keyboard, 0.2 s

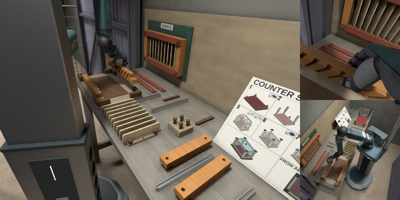R -189 367 1083, -22 91 36, 84 -1 55, 26, tips 14 26 124, 19 67 125, 5 67 125. Base. Camera 482, 2 49 87, 100 -3 0

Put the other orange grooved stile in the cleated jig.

> a1 f3 x15
